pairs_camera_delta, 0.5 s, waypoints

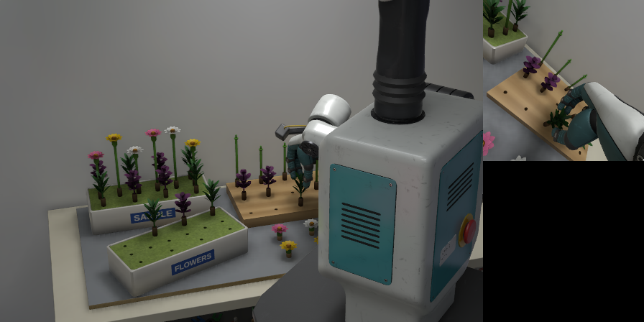R 137 38 1844, 3 89 46, -37 -42 83, 32, tips 15 22 124, 24 70 125, 6 69 125, -10 40 64, -21 39 58. Base. Camera 989, -2 -89 -46

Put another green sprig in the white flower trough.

position x=-6 y=-42 z=-25 rotation rx=-0.1 ry=-3.1 rz=-1.5 grip=-18 thumb thumb_x=+1 thumb_y=+12 thumb_z=-3 index index_x=-1 index_y=-8 index_z=-1 middle middle_x=+0 middle_y=-7 middle_z=-2 ring ring_x=+0 ring_y=+0 ring_z=-6 little little_x=+0 little_y=+1 little_z=-5 | base forward=+0 left=+0 turn_left=+0.0
